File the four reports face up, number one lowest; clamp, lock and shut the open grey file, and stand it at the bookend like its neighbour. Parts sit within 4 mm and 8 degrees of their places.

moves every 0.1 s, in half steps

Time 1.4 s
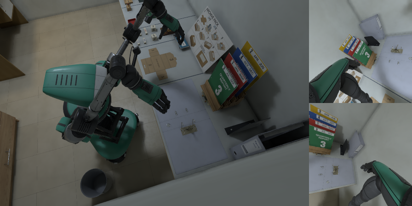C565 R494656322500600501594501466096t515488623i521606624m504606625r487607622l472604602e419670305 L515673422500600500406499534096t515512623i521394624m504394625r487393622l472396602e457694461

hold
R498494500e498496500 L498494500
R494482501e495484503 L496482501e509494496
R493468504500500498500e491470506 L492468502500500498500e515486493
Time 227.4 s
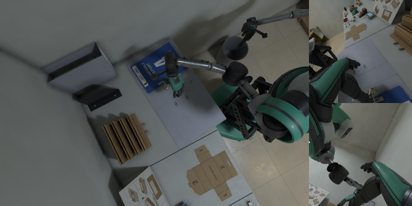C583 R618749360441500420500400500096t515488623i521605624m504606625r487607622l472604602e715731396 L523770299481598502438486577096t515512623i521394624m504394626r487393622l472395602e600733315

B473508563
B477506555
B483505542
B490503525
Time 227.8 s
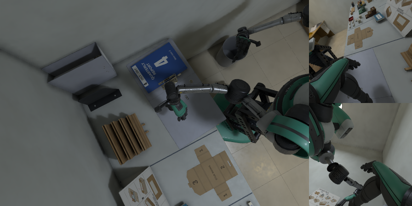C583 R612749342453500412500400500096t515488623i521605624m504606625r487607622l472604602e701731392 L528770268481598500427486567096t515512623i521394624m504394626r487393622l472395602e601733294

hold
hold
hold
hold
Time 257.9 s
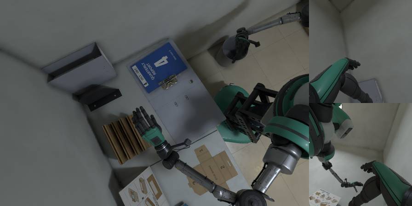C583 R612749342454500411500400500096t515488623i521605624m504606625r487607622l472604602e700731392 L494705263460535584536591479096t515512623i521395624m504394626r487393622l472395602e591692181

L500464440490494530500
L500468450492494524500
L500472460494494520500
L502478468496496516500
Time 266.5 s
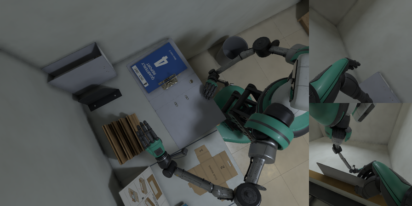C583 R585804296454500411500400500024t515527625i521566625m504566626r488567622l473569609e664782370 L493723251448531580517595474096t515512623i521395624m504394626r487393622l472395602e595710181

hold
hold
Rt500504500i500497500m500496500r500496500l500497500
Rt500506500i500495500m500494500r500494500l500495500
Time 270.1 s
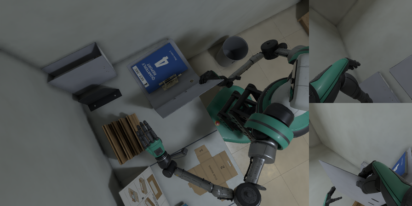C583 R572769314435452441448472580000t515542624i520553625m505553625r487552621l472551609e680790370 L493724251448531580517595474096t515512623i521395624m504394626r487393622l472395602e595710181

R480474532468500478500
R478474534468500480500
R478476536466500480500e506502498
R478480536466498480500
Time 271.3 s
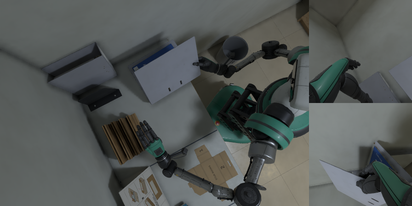C583 R555764340413458476454553571000t515542624i520553625m505553625r488552621l472550610e680790370 L493724251448531580517595474096t515512623i521395624m504394626r487393622l472395602e595710181

R476506536468498478500t508546467i498475486e476464540
R478508536468498480500e476458542
R478514532466498480500e480460536
R480516530466500478500i498476487l503496498e484470526 L502502502t500497501i500502501m500503500r500503500l501502501
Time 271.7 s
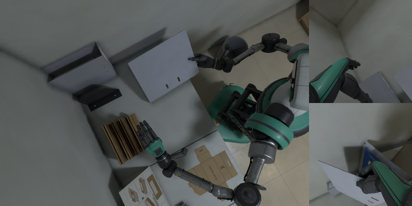C583 R550768348407467484464574556000t515542624i521553625m505553626r488553622l472551610e675782378 L493724251448531580517595474096t515512623i521395624m504394626r487393622l472395602e595710181

R484516526468500480500 L504514512t500494502i500503501m500501500
R486516522472500482500 L504528524t500483504i499508503m500504501
R488516518474498484500 L506544538t500495501i500503501m500501500
R490516516476498486500 L508558548t500503499i500499500
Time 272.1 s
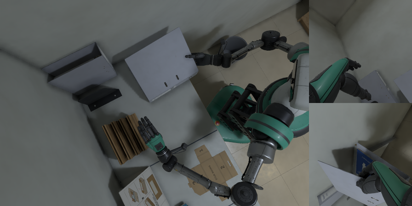C583 R547773353403476489474588541000t515542624i521553625m505553626r488553622l473552610e673779380 L494731257448531580517595474088t516501626i521401626m504397626r488396622l472398603e594713181

R490516514476500486500 L508560552
R492516512474500486500 L508560552
R492516508474498486500 L508560552
R494518508476498484500 L510562554
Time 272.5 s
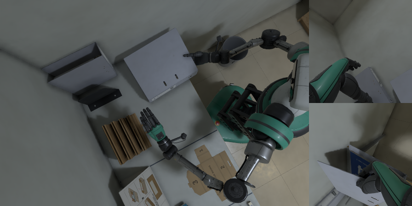C583 R546778355401485493484595526000t515542624i521553625m505553626r488553622l473552610e672777381 L496744269448531580517595474096t515509624i521398626m504397626r488396622l472398603e588720183

R496518508478500486500 L510562554t500501500
R496516506478500488500 L510562554498500500500
R498514504480500490500 L510560552
R498510502484500490500 L510558552
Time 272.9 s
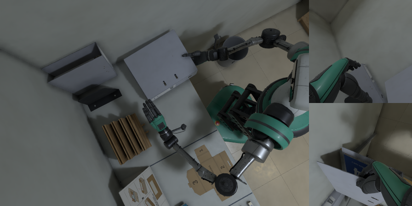C583 R545782356400492494492599513000t515542624i521553625m505553626r488553622l473552610e671775382 L497758280448531580517595474096t515510624i521398626m504397626r488396622l472398603e583730186

R500510500484500490500 L510558554
R500508500484500492500 L510558552
R500508500486500494500 L508548540
R498504500490500494500i498478488m500486492r501491495l503493497 L504532528
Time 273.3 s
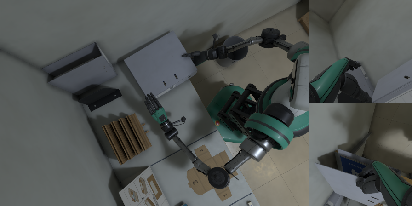C583 R545784357400497495497600506000t515541624i521552624m505553626r488553622l473553610e670775382 L499769290448531580517595474096t515510624i521398626m504397626r488396622l472398603e578740191

R500504500492500496500 L502514514
hold
Ri497480489m497484491
hold
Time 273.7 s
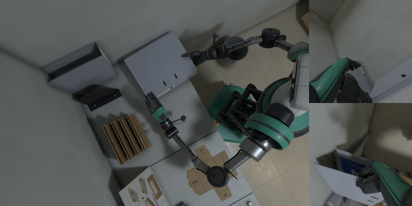C583 R545784356400497495497600504000t515541624i522551624m506552625r488553621l473554610e670775382 L499770291448531580517595474096t515510624i521398626m504397626r488396622l472398603e578742192

hold
R500504500494500496500i497481490m500487493r501492496
R500506500492500494500 L500500500
R500510500490500494500m502489494
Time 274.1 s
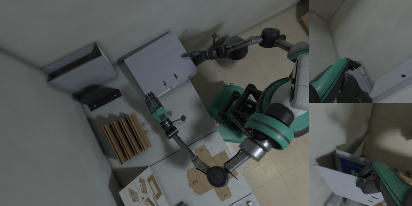C583 R545784357400499495499600503000t514540624i522550624m501552625r488553621l472554610e669774382 L499770291448531580517595474096t515510624i521398626m504397626r488396622l472398603e578742192

R500514500488498494500
R500518500488498492500
R500520500488500490500
R500524500488500490500t509549466i498484492
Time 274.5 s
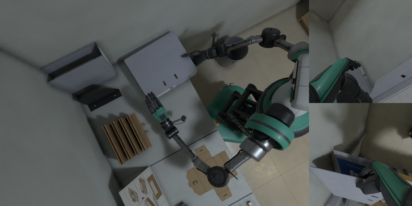C583 R545785356400501495501600497000t514538624i521549623m505551625r488553621l473554610e669774382 L500770291448531580517595474096t515510624i521398626m504397626r488396622l472398603e578742192

R500526500486500490500i498485492
R500530500486500490500t510550466i498486493
R500532500488500488500t509552464i498480487m501487492r500494497l500495498e500510492
R500536500488500488500e498508492
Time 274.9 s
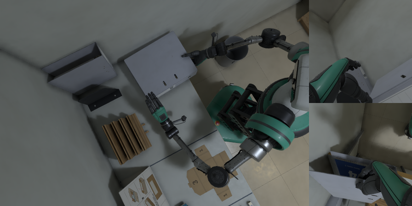C583 R545785357400503495503600491000t514536625i521546622m503549624r488553621l473555610e669774382 L500770291448531580516595474096t515510624i521398626m504397626r488396622l472398603e578742192

R498538500486500486500m501488492e498504496
R498540500488498486500i498483489e498504496 L496502502
R498542500490498486500t511555463e498504496
R498542500490500486500m501491494
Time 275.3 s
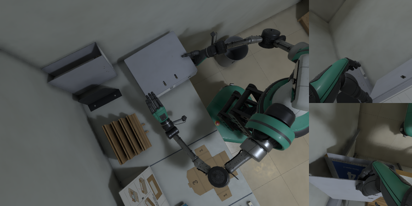C583 R545786357400505495506599485000t512532625i520542620m505546622r487551620l472555610e669774381 L500769291448531580516595474096t515510624i521398626m504397626r488396622l472398603e578742192

R498542500i499486491
R498542500496498488500
Ri499488492
Rm502493496
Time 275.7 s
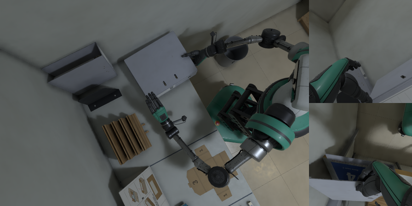C583 R545787357400506494507598483000t511531625i520540619m503545622r488550620l472554610e669774381 L500770291448531580516595474096t515510624i521398626m504397626r488396622l472398603e578742192

hold
L494500502
L494486502
L494474510498500498500
L498470540492500492500
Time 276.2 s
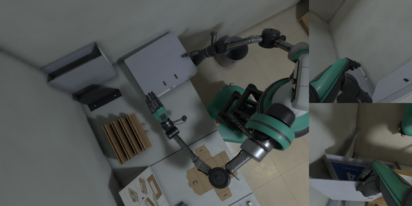C583 R545787357400506494507598483000t511531625i520540619m504545622r488550620l472554610e669774382 L500766291448531580517595473096t515510624i521398626m504397626r488396622l472398603e578740191

L500472570484500488500
L492480590480502486500
L477486598480502486500
L459492602480500486500
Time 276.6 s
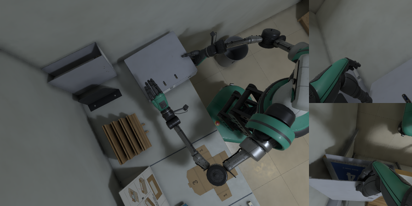C583 R545787357400506494507598483000t511531625i520540619m504545622r488550620l472554610e669774381 L500761308452546575525589462096t515510624i521398626m504397626r487396622l472397603e574744197

L447494604480500488500
L439496604480500488500
L437496602482500488500
L442504596484500490500e461506606
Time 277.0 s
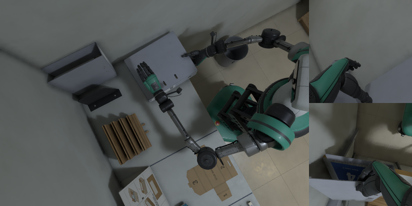C583 R545787357400506494507598483000t511531625i520540619m504545622r488550620l472554610e669774382 L490760329457560568532580450096t515510624i521398626m504397626r487396622l472397603e565750216

L446510588488500492500e471512606
L454524576490500494500e485520598
L460528562494498496500
L470532542496498498500
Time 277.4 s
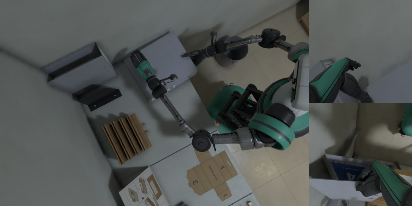C583 R545787357400506494507598483000t511531625i520540619m504545622r488550620l472554610e669774382 L482762345460566564535575444096t515510624i521398626m504397626r487396622l472397603e561753236

L480532524
L486528510
L490526504
L494524502
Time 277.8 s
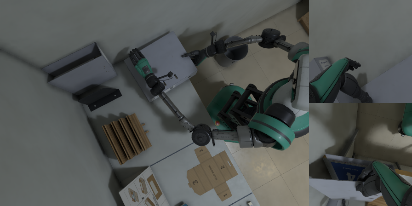C583 R545787357400506494507598483000t511531625i520540619m504545622r488550620l472554610e669774381 L480767347460567563536575444096t515509624i521398626m504397626r487396622l472397603e562757242

L494526502
L494528504
R496538498 L494530506
Rt512556464i499485490m502491494
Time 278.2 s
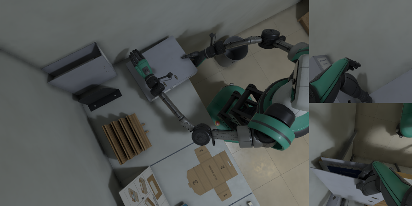C583 R545791356401509494510598483000t512536624i520546622m503548623r488550620l472552609e669775381 L479771347460568562536574443096t515509624i521398626m504397626r487396622l472397603e562758242

Rt511552466i498479486m502488492r501496498 L498500502
hold
hold
hold
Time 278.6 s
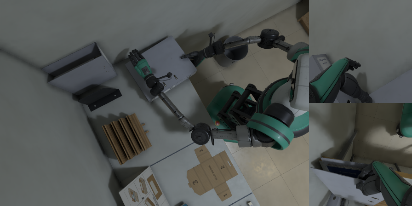C583 R545791356401510494511598483000t512536625i521546622m505548623r488550620l473552609e668775381 L479771348460567563536574444096t515509624i521398626m504397626r487396622l472397603e563759242

hold
L502502500
hold
hold
L500502498
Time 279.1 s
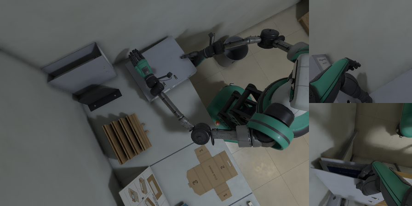C583 R545791356401510494511598483000t512536625i521546622m505548623r488550620l473552609e668775381 L479771348460567563536574444096t515509624i521398626m504397626r487396622l472397603e563759242

Rt510552466i498478485l500499500 L504498484500498498500
L508492464502496498500
L514484438504496498500
L522482422506496498500
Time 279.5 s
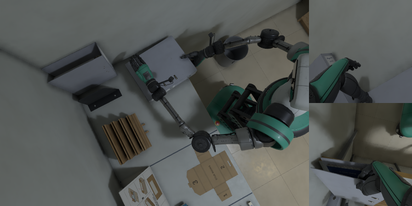C583 R545791356401510494511598482000t512536625i520546622m505548623r488550620l473552609e668775381 L481769338459566563538575446096t515509624i521398626m504397626r487396622l472397603e562756233

L526480416506494496500e520496408
L528480416506494496500e530514418
L526480416506494496500e534512422
L524480416506496498500
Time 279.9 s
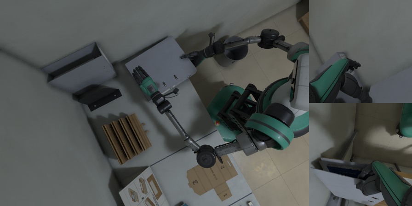C583 R545791356401510494511598482000t512536625i520546622m505548623r488550620l473552609e668775381 L486764320458564564542576451096t515509624i521398626m504397626r487396622l472397603e568756214

L528486414510498504500
L532492414514500510500
Rt509552467i498477484m501488492r501497499 L530498432514502512500
L522500454512502510500e526488460
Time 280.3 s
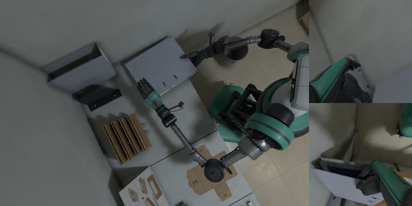C583 R545791356401510494511598482000t512536625i520546622m504548623r488550620l473552609e668775381 L492762305454555569536583458096t515509624i521398626m504397626r487396622l472397603e576752198

L512502478506500506500e516500480
L504502494502500502500e506500494
Le500498500
hold
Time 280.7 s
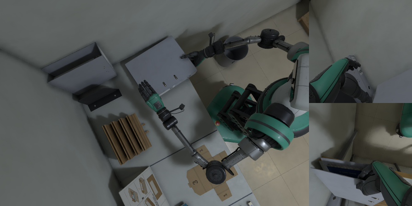C583 R545791356401510494511598482000t512535625i520545622m504548623r489550620l473552609e668775381 L493762303453553571535585460096t515509624i521398626m504397626r487396622l472397603e578751196

hold
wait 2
Ri498476483 L498498498
hold
hold
